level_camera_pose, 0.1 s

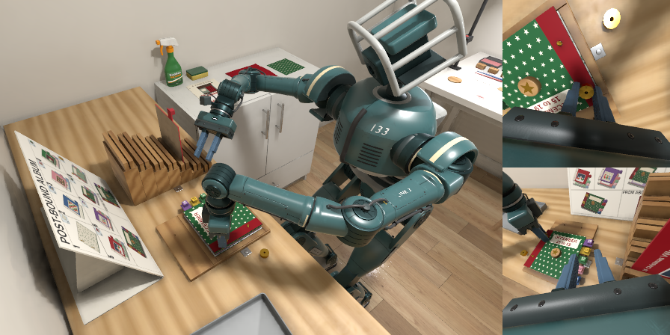R -124 605 720, -34 58 -74, -91 0 42, 28. L -56 700 501, 1 100 1, -6 1 -100, 24. Base. Camera 749, 2 67 74, 100 -2 0
R469651430466558426409500542028 L486675375501600501494501400024 B500500500

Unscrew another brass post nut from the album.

L486675375501600501526501403020
